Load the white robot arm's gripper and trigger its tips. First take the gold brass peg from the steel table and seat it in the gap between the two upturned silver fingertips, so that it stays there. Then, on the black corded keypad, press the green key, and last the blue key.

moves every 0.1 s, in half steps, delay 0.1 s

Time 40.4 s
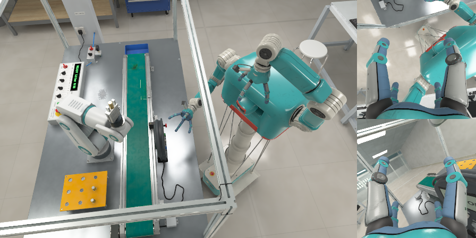C557 R497816442448488415473596503126t500427623i573500623m500573623r427500623e563825548 L570691407500600500439500580126t500573623i573500623m500427623r427500623e625674378

R517602498499518484500
R510598496501518486500
R504594496502516487500
R497582497501516489500e509510465
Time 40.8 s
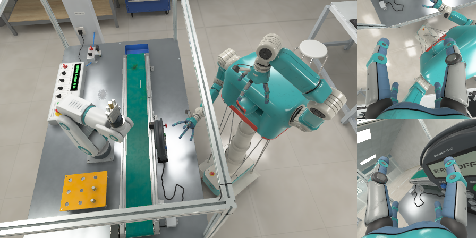C557 R500839442436494423484599506126t500427623i573500623m500573623r427500623e571826544 L570691407500600500439500580126t500573623i573500623m500427623r427500623e625674378

R493576498501514489500e509510462
R492566497502512490500e502510466
R489556497502512493500
R490548498502510493500
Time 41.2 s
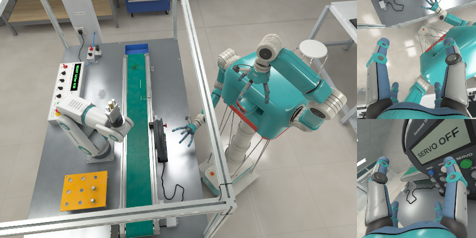C557 R498855441428500430492599508126t500427623i573500623m500573623r427500623e572828537 L570692407500600500439500579126t500573623i573500623m500427623r427500623e625674378

R492538500500508494500
R494526500502506496500
R497514500
R497506500
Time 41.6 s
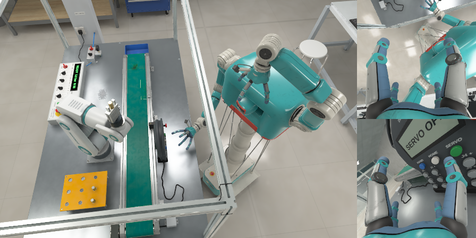C557 R496863441425503434496600509126t500427623i573500623m500573623r427500623e570830532 L570691407500600500439500580126t500573623i573500623m500427623r427500623e625674378

hold
hold
R501498501500502500500
hold
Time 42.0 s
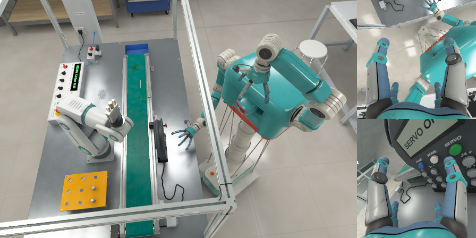C557 R496864441425503434496600509126t500427623i573500623m500573623r427500623e570830532 L570691407500600500439500580126t500573623i573500623m500427623r427500623e625674378

hold
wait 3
R499498499
hold
hold
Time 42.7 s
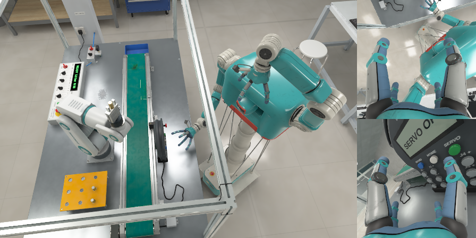C557 R495864441424503435496600509126t500427623i573500623m500573623r427500623e570830531 L570691407500600500439500580126t500573623i573500623m500427623r427500623e625674378

hold
R496498501
R490500501
R480504499
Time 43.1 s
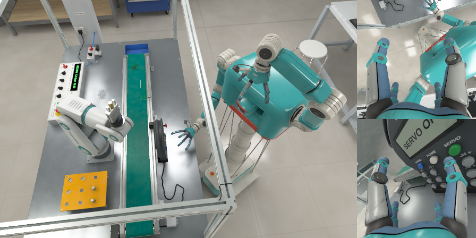C557 R494864441424503435496600509126t500427623i573500623m500573623r427500623e569830531 L570691407500600500439500580126t500573623i573500623m500427623r427500623e625674378

R475506499500502500500
R472504499
R475500499
R480498499
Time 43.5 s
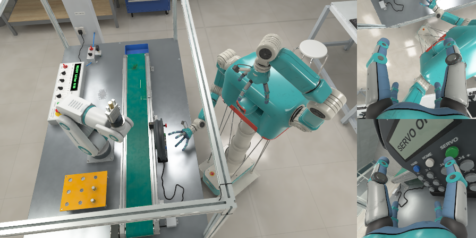C557 R489865440424503435496600509126t500427623i573500623m500573623r427500623e564830529 L570692407500600500439500580126t500573623i573500623m500427623r427500623e625674378

R486498499
R489498499
R492498500
R493498501
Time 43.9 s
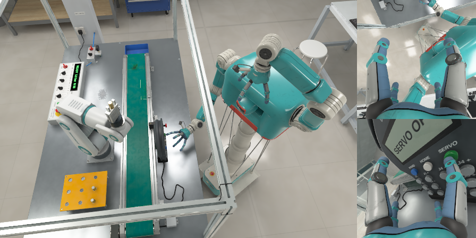C557 R486866440424503435496600509126t500427623i573500623m500573623r427500623e562830529 L570691407500600500439500580126t500573623i573500623m500427623r427500623e625674378

R493498501
R493498501
R494498500
R494498500
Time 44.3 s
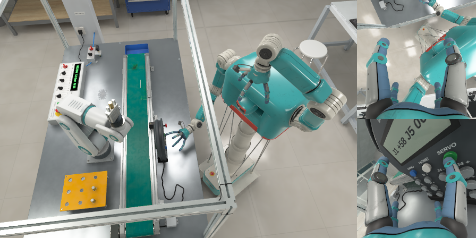C557 R485866440424503436496600509126t500427623i572500623m500573623r427500623e561830528 L570691407500600500439500580126t500573623i573500623m500427623r427500623e625674378

hold
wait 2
R499498499
R504498499i502500499
R516496499
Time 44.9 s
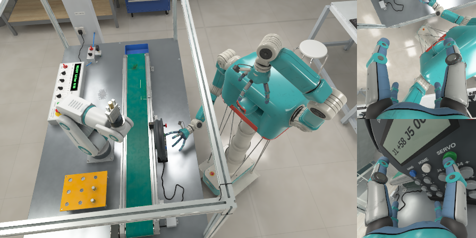C557 R485866440423503436496600509126t500427623i572500623m500573623r427500623e561830528 L570691407500600500439500580126t500573623i573500623m500427623r427500623e625674378

R524496497i502500499
R527498489i502500500
R525498477i500500501
R519498458
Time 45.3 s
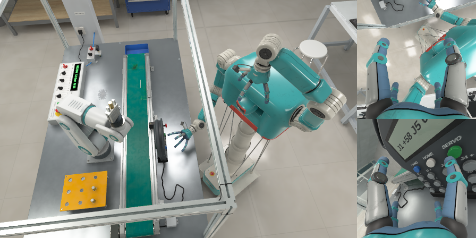C557 R490866438424503436496600509126t500427623i575500623m500573623r427500623e565830527 L570691407500600500439500580126t500573623i573500623m500427623r427500623e625674378

R512498441
R508496434i499500500
R508496434
R504498442
